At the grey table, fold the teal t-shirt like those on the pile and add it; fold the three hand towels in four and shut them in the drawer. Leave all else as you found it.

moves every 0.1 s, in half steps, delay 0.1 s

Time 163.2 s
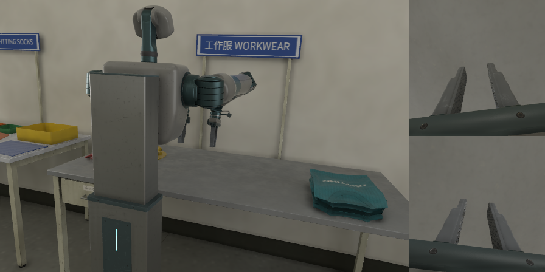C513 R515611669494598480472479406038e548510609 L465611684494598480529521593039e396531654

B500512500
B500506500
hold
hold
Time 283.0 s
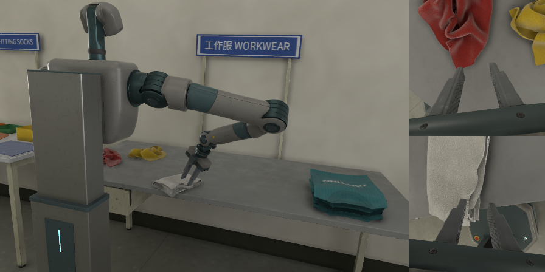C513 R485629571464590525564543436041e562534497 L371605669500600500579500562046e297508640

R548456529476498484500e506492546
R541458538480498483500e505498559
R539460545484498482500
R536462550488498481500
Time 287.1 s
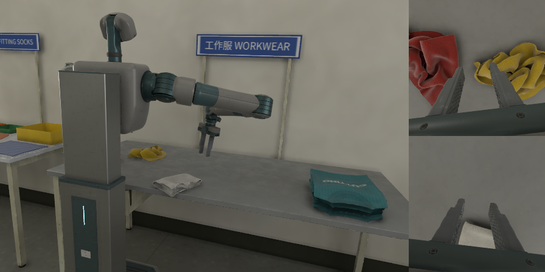C513 R504614635487599504571513431044e564534565 L374605714500600500579500562046e300508684

R445498519 L526498515500502500500
R433500527499500496500 L531500520
R422500532499500496500 L539502524500502500500
R413500537499500496500 L545502526500502500497
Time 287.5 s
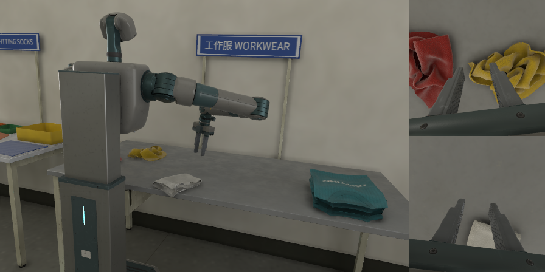C513 R493615639488599504571511431044e561539577 L379605717500600500579500561046e305509687

R404502542498500494500e458530617 L552502528502504499500
R399502545 L555504531
R394504551498500494500 L560506532502504499500
R392506551498500494500 L562508533500504500500
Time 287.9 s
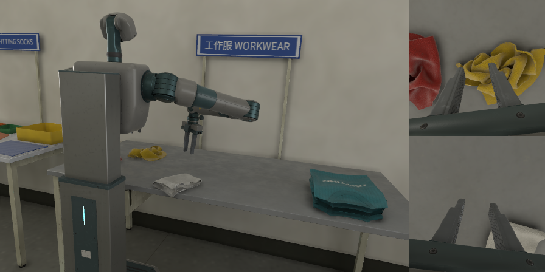C513 R477615647491600502572508431044e553544597 L389606722499600500580500559043e315510690

R391508556498500494500 L567510534499504498500e581514519
R391508556500500494500 L569512535
R392510558500500494500e405520614 L571516535502504499500
R395512559500500494500 L573516534502504499500
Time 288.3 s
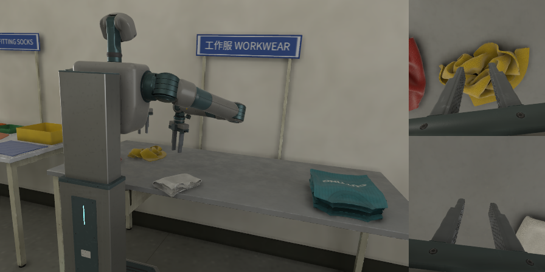C513 R458617657495600501572504431044e538549618 L401608729500600499582501558043e328513693

R399512560498500494500 L572518532502504499500
R403514559498500494500 L571520533502504499500
R407516557 L569524529502504499500
R412518556501500498500 L567528528501504502497
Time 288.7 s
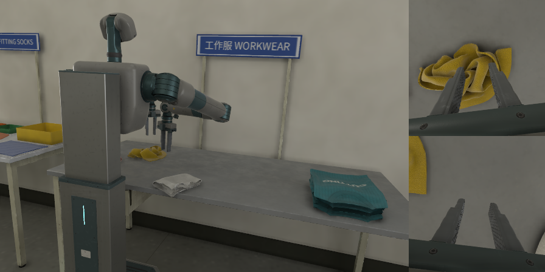C513 R441620667498600500572501431044e520552634 L413612735500600499583501556043e343518694

R421526557504500499500 L566540524499504502497
R428536557505500503500 L563552523499504504500
R436546557506502505500 L558566520497504505500
R444550557508502506500 L554574519498502507500
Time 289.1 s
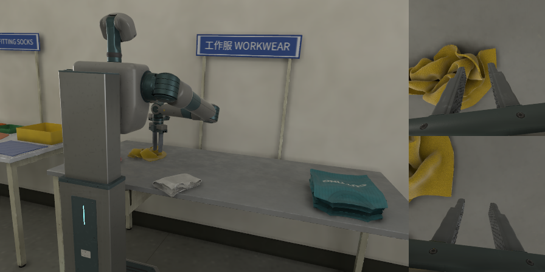C513 R428626678498600501572502430044e506556641 L424621740497600497584504554040e360527692

R453552552 L549576517
R461548545506500505500 L541572513499502504500
R471538534505500503500 L531556507501502504500
R478528525 L523542506501502504500
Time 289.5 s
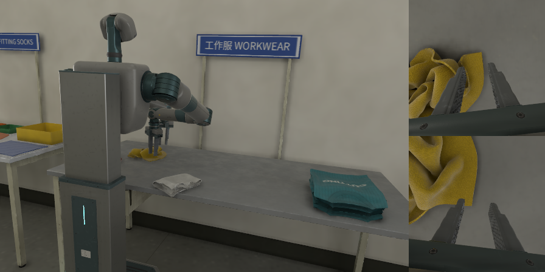C513 R421634686496600503571505430044e498560643 L432633743494600495585507553040e380539686

R483520520505500503500 L515528502e614552436
L508516498e590540446
Le552522465
hold
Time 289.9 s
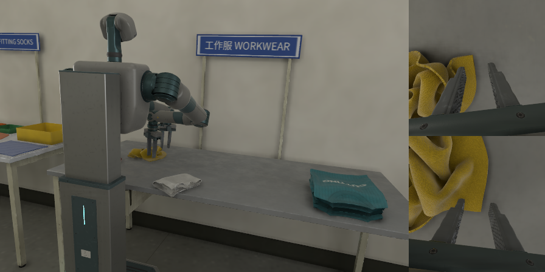C513 R419637688495600505571507430044e496562643 L434637744494600495585508552040e392545678

hold
hold
L495496491
hold
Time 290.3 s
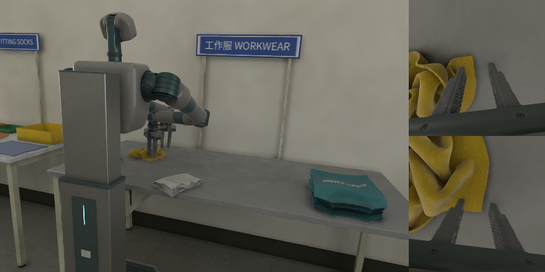C513 R419637689495600505571507430044e496562643 L434637744493600496585508552040e395546677

hold
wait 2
R500502500 L493500492
R500506500500500500497 L492506488
R502512501 L490512486500502500500
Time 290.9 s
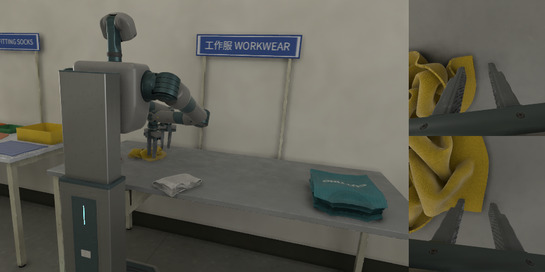C513 R419637689495600505571507430042e496562643 L434638744493600496585508552040e395546677

R502516501 L488516487
R502518501 L486516489
R502520499 L486516488e485512505
R499520498 L485514486e472508513
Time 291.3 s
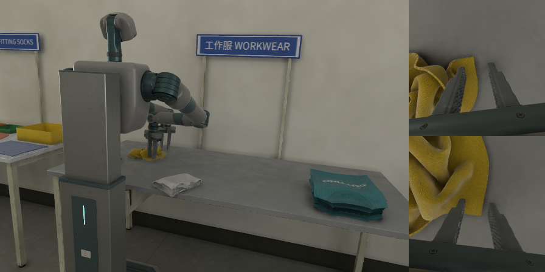C513 R420640689495600505571507430041e495563642 L433641743493600496585508551040e393548677

R499518498 L483512486
R498516499 L488510487
R499514498 L493508490
hold
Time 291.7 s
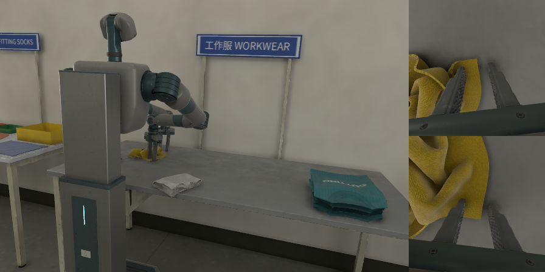C513 R420644689495600505571507430041e495565642 L431644742493600496585508551040e388548680

hold
hold
R499502498500500500500
hold
hold
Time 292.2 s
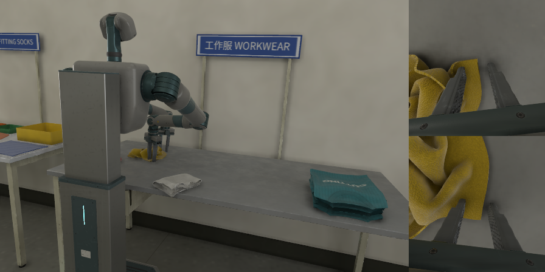C513 R420644689495600505571508430041e495565642 L431644742493600496585508551040e389549679

R498502499501500502494 L493502490500502500495
R496502501501500502489 L491502490499502502490
R497502503502500501500 L488502489
R495502504502500501493 L488502489499500502495
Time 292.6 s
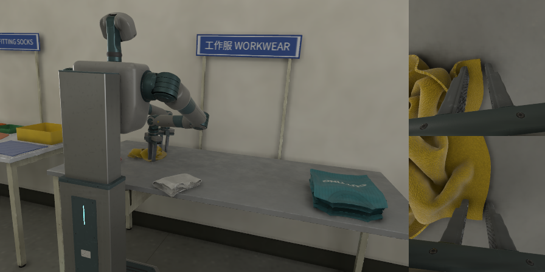C513 R419644689494600506571508430030e495565641 L431644742493600496586508551030e388549680

R495502504503500503500 L488502487497500503500
R493502504503500503496 L488502487497500503493
R493502504503500503500 L488500487497498505500
R493502504503500503494 L488500487497500505495
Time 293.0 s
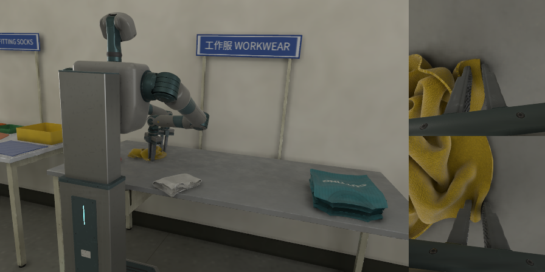C513 R419644690492599508571511430020e495566641 L430644741491599494586511551019e390549678

R493502504506500505500 L488500487
R495502504506500507496 L490500488499500502495
R495502504506500507500
R495502504507500508500 L493502490e515508489
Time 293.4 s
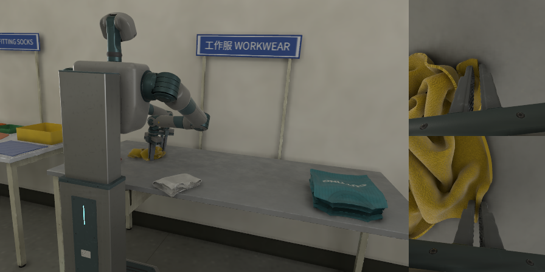C513 R418644691489599511571516431009e497567640 L429644741489599494585513551010e393550676

hold
R494502502
R494502502502500501500
R494502502502500501495 L493502490500500500495
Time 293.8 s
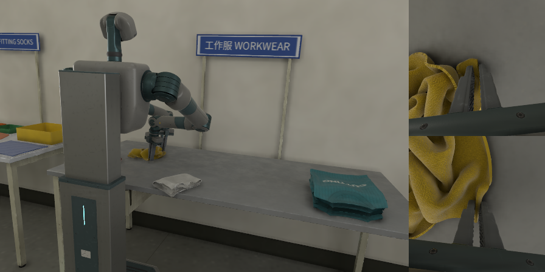C513 R418644691487598512570518431009e498567639 L429644741489599494585513551010e394550676

L493502490500500500495
L495502491500500500500e505506496
hold
L495504491
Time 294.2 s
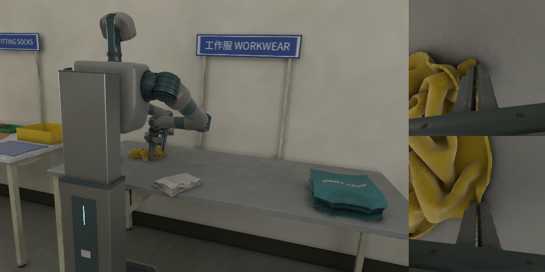C513 R417644692486598513570519431005e498567639 L429643741488599493585513551005e395550676

L495504491500500500490
hold
hold
hold
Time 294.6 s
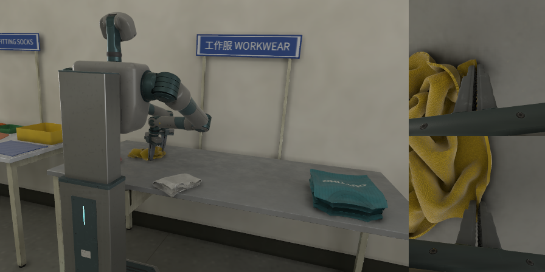C513 R417644692486598514570519431005e498567639 L429643741488599494585514551003e395550675

hold
L495506491
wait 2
R501494498499498498500 L496500495501500498500e455494524
R503486497497496497500 L495490491503500495500e413480551
R503476495496492495500 L490480488502500493500
R503466495496490493500 L489470485503500489500
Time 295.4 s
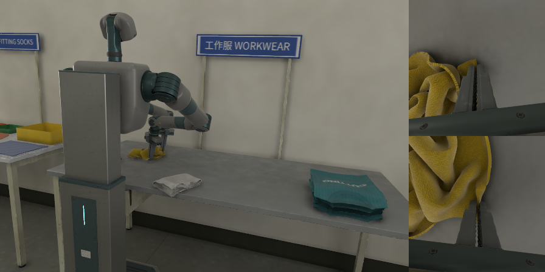C513 R418643691487598513571518432004e498566640 L429643741488599495585513551003e383547682

R502460491496488493500 L489460485503498489500
R505456488496486493500 L489454485505498488500
R507452488496486493500 L492450486505498488500
R509450489493484492500 L490450486505498488500
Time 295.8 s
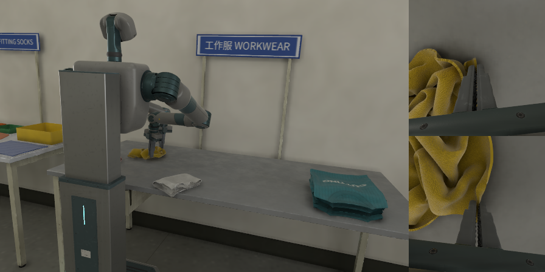C513 R418637690490599509577514437004e498561642 L427637739494600498586506551003e367540689

R511448486493480492500 L490448486505498490500e443462519
R510446484496476493500 L485444484504496493500
R513444481498472494500 L484442482503494495500
R516440478499468496500 L480440481501490496500
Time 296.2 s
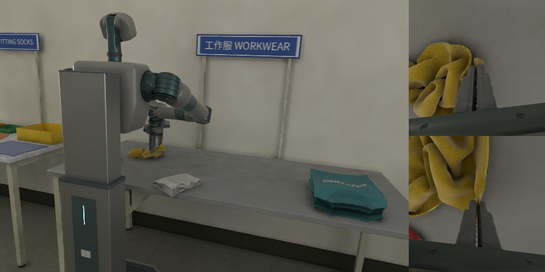C513 R420628689493600506584509446004e499555645 L425628737500600501585500553003e355533692

R520438475499466496500 L478438482501488498500
R522436475497464497500 L475436480499488498500
R525436472497462497500 L475434478499488498500
R526432469497462497500 L472432477499488498500e457458504
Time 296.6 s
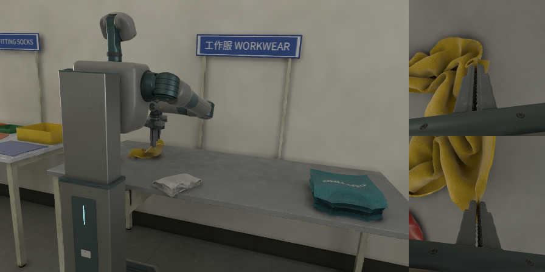C513 R423617685495600504593507464004e504547645 L421617734501600502581498558003e346526694

R531432464499460496500e531448499 L472430477502488499500e459454502
R533430463499460496500 L472430475502488499500e461454501
R533428463498458494500 L471428473499486498500
R535428462498456494500 L469428472499486498500
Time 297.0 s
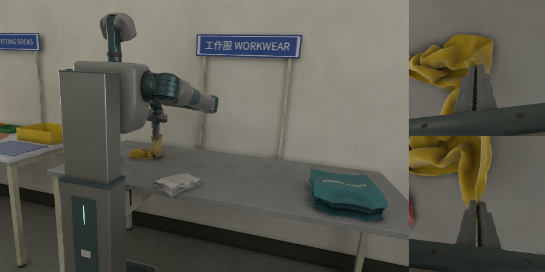C513 R428606679496600503599504487004e510538644 L416606730502600503577496564003e338517694

R533426463496456495500 L470426469499486498500
R533426465497456497500 L472424469501486498500
R532424467497454497500 L474424464502484499500
R531424470499454496500 L478422463502484499500e469456493
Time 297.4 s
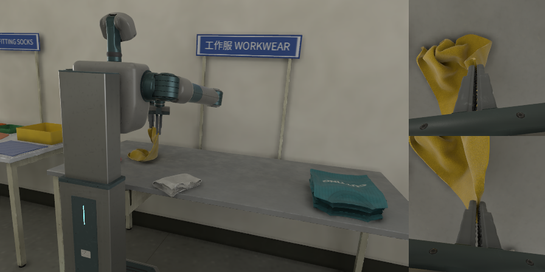C513 R433595674498600501600502510004e514532644 L412595726503600504572495569003e331512693

R530422474499458496500 L482420460500484500500e472454492
R527420477499462496500 L483420457498484501500e476452490
R525418480499464498500 L483418457498484501500e478454490
R523416480499466498500 L482416455498484501500e478452488
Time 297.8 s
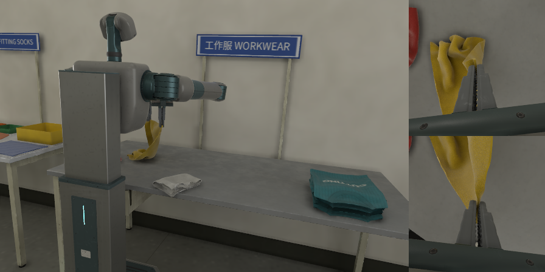C513 R439580670500600500593500537004e519520641 L408580719504600505564494576003e324502691

R524416482499466498500 L482414453500484500500e479452487
R522414483498466501500e518434484 L481414451500484500500e481452487
R523414485498466501500e519420480 L481414449498486501500e479454485
R521414485500468500500e517424480 L481414449498486501500e483454484
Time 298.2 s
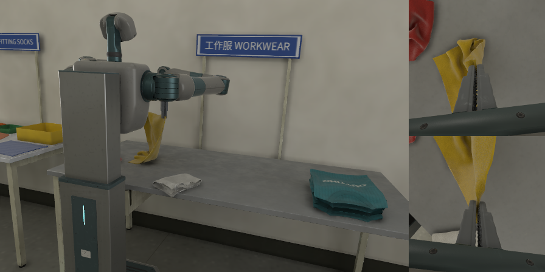C513 R443566667500600500584500555004e522509639 L405566711503600506557494582003e319493688

R521416485500468500500e513440481 L480416448498484501500e482454482
R519418486500468500500e513440479 L480418448500484500500
R519420486500468500500e510430476 L482420447500484500500
R517424487500468500500e508434477 L481424445498486501500
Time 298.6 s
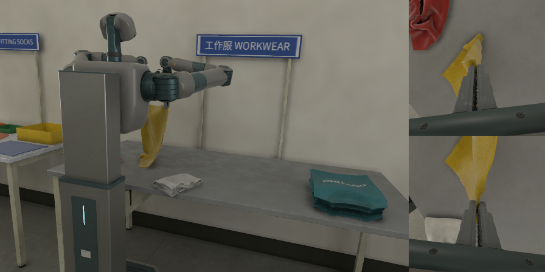C513 R446553665500600500573500568004e524501636 L402553704503600506550494586003e316487686

R514428485500468500500 L479428444498486501500
R512432486499468498500e503452482 L479432444498486501500
R511438486499470498500e502448480 L479436446500486500500
R509442487500470500500e502454480 L479442444498486501500
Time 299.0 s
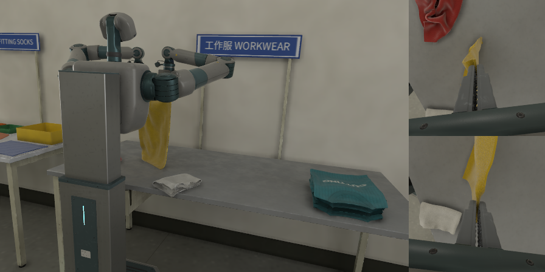C513 R449540663500600500557500582004e526487631 L398540694503600506542494591003e312477681

R508448485498474501500e501462483 L479448444498486501500
R505452482498478501500e501464483 L478452442498488501500
R501456475496482501500e500456479 L480456441496492501500
R497460470496486501500e500458479 L480460439495494504500
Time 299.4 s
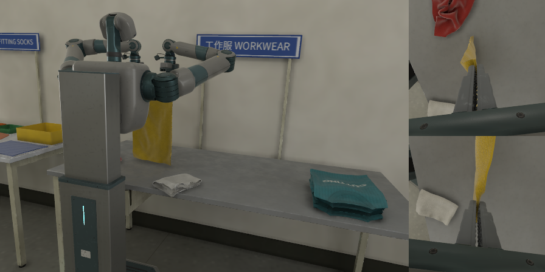C513 R450531661500600500545500589005e526480628 L395531685502600505535494593003e308472677

R494462460496488501500e499468484 L481464439
R491466457496490501500 L482466441496496501500
R490468453496490501500 L484468440496496501500
R487470452496490501500 L482470441494496502500
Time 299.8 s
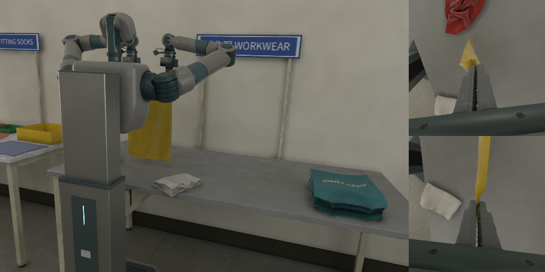C513 R449525655499600497538503592005e526475625 L392525675501600503533496594003e306467674

R487474450496492501500 L483474443494496502500
R485478450496492501500 L484476446496496501500
R486480452496492501500 L487478450496496501500
R486480454496492501500 L487480452e495480485
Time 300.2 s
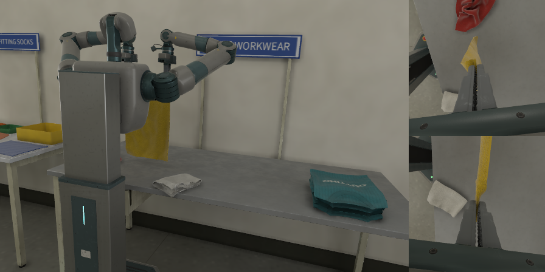C513 R446521647499600496534504594005e525472623 L389521666501600501531499595003e305464672

R488482460496494501500 L489484455496498501500
R488486462496494501500 L490486459
R490488467 L491488463496498501500
R491490471498496501500 L493488469
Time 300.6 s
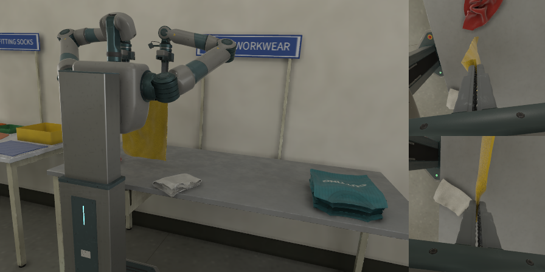C513 R444518640498600494530506595005e525470623 L387518658500600500530500595003e304461669

R494492481 L495492476498498501500
hold
hold
hold
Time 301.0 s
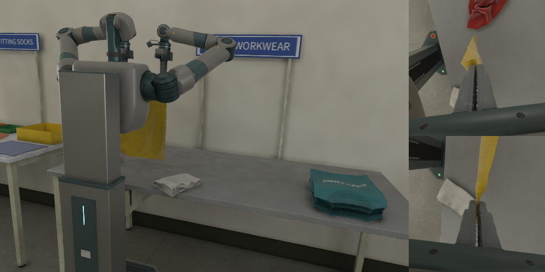C513 R443517637498600493529507595005e524469622 L386517655500600499529501596003e303461669

hold
hold
hold
L499498496500498500500
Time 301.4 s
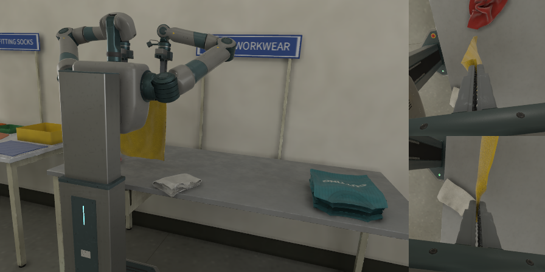C513 R443517638498600493529507595005e524469622 L386517655500600499529501596003e303461669

hold
L499498498
hold
hold
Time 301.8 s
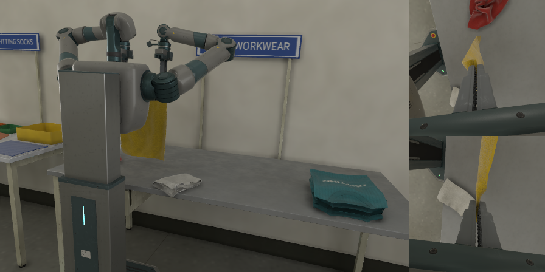C513 R443517637498600493529507595005e524469622 L386517655500600499529501596003e303461668

hold
hold
hold
hold
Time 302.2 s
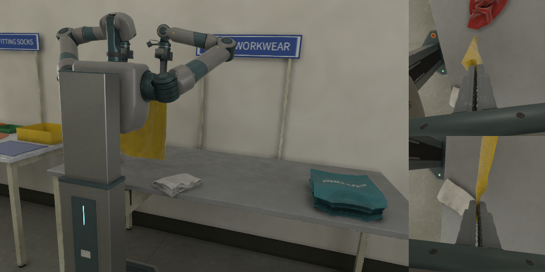C513 R443517638498600493529507595005e524469622 L386517655500600499529501596003e303461669

hold
hold
hold
hold
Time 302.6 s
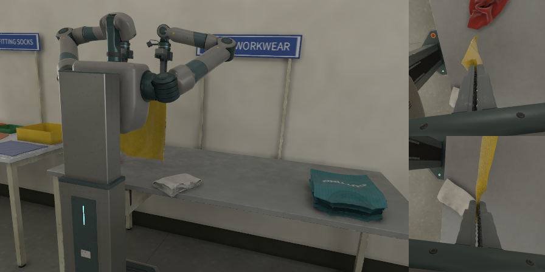C513 R443517638498600493529507595005e524469622 L386517655500600499529501596003e303461669

hold
hold
hold
hold
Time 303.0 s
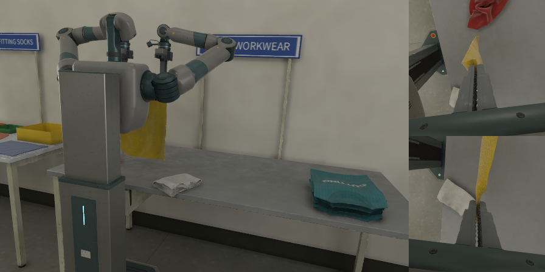C513 R443517638498600493529507595005e524469622 L386517655500600499529501596003e303461669

hold
R497500482498498501500 L495498483498500501500
R493502469496498501500 L491498469494500502500
R489506455494498502500 L487500456492500502500
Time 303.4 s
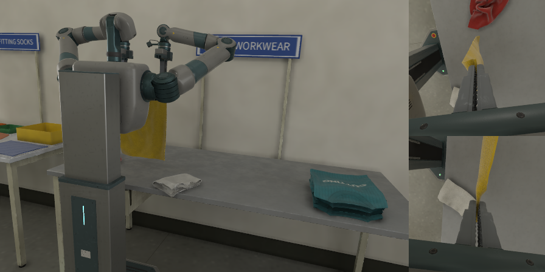C513 R443517636498600492529508596005e524469622 L385517653499600498529502596003e303460668

R487508450493500504500 L485500450490500503500
R486510446490500503500e503496495 L484502446489500503500
R486512448490500503500e503500497 L484504446487498504500
R486514448489500503500 L484508446485498505500
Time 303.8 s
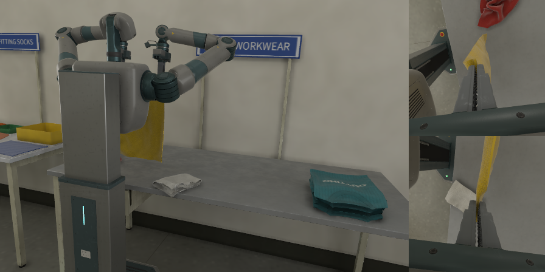C513 R441519627497599488529512595005e525468621 L383518645498600492529508595003e302460668

R487518452489500503500 L483510451485500505500e498502501
R489522455487500504500 L485512457483500505500
R491526463487500504500 L487516464483500505500
R494530475487500504500 L492520473483498505500
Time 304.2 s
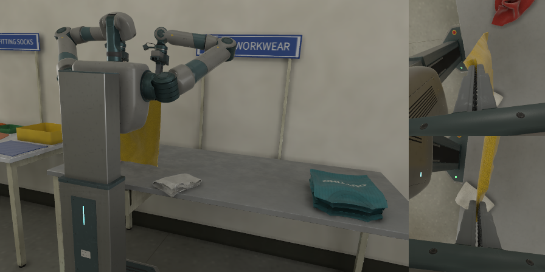C513 R439523620495598482528519594005e525470623 L380520638495598483528518594003e301461668

R498534486489500503500 L496526487485500505500
R504542505 L501536504489500503500
R509550522494500502500 L506546521
R513552536 L511552536
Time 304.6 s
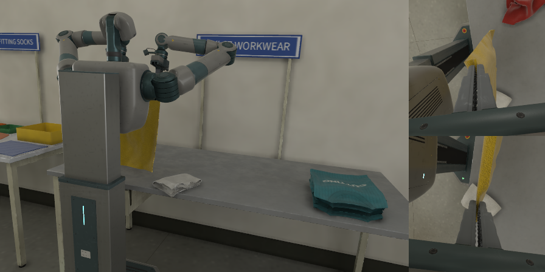C513 R439530620493597476528525593005e526476625 L380526638493597476527525593003e302466672

R516550545 L516550545498500501500
R518544551 L518544553501500502500e513532523
R519538555502500499500e509536508 L517538557502500501500e514526519
R520530561504500499500 L519532561504500499500
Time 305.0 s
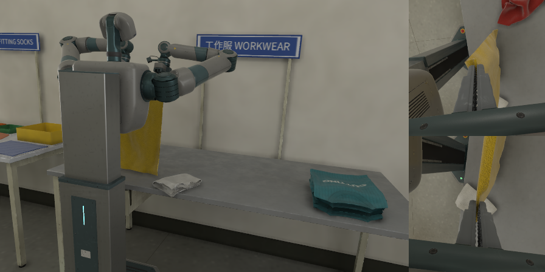C513 R441538629493597475528526592005e528484628 L383534647492596475527526593003e304472676

R522526566 L520526565506500498500
R522524573506500498500 L521524571
R523524577 L523524577
R525524576 L524524578504500499500e522522518
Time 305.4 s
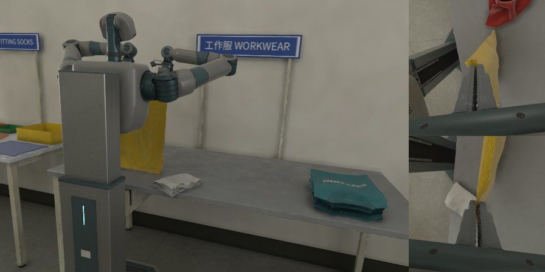C513 R445543642493597477528524593005e529489629 L386539659493597477528524593003e307476679

R525526576504500499500 L525526576506500498500
R524528572506500498500 L522528573
R523532570508500498500 L521532569506500498500
R522538566508498498500e497522509 L520536567508500498500
